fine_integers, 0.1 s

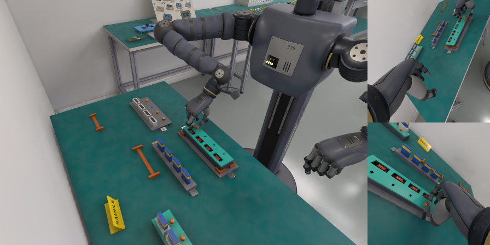R 423 -118 50, 5 0 -100, 99 -14 5, 9, tips 18 29 107, 18 62 108, 7 45 66, -10 42 59, -22 41 53. L 410 317 183, -1 1 -100, -74 67 2, 27, tips 15 -18 124, 15 -76 125, 7 -43 74, -10 -40 66, -21 -39 59. Base. Camera 919 356 646, -51 -57 -64, -75 66 1
42330,-11795,5048,23417,20389,544,886,1776,2924,10671,1789,6158,10769,654,4463,6580,-1048,4172,5865,-2194,4132,5313,40993,31677,18270,12657,-28699,-228,2692,1518,-1774,12412,1511,-7585,12539,666,-4348,7385,-1014,-4007,6598,-2111,-3908,5936,0,0,0

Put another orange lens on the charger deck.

42400,-13306,6038,24055,19515,429,949,1777,2991,10639,1732,6375,10808,654,4463,7080,-948,3972,6265,-2194,4032,5713,41002,31672,18259,12658,-28701,-226,2706,1530,-1753,12413,1510,-7567,12537,664,-4348,7394,-1020,-4003,6587,-2160,-3885,5967,7,0,2
